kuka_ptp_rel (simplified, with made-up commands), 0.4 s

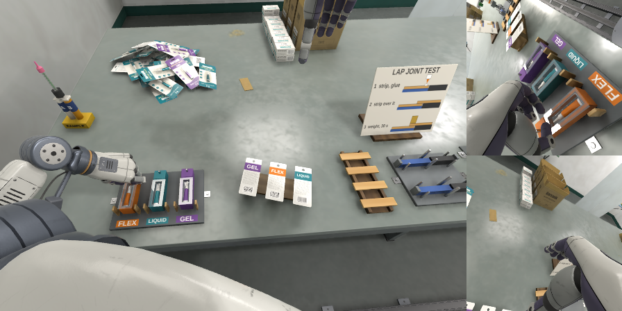R joints 115 7 -91 82 -102 86 -105, 583 68 402, 0 0 -100, 100 0 0, 96, tips 15 -12 123, 21 106 124, 4 106 125, -13 107 122, -28 104 102. L joints -46 41 42 125 79 -71 -73, 295 434 58, 19 22 -96, -47 87 10, 7, tips 18 -31 106, 18 -63 108, 6 -44 73, -10 -40 65, -21 -39 59. Torso joints 716. Base. Camera 118 30 619, 55 24 -80, 40 -92 0

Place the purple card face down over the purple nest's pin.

R: PTP_REL {A1 0.00, A2 -0.02, A3 0.00, A4 -0.05, A5 0.01, A6 -0.01, A7 -0.03}
L: PTP_REL {A1 8.59, A2 10.71, A3 -5.88, A4 3.03, A5 4.38, A6 -3.85, A7 18.65}
L: GRIP(7.0)
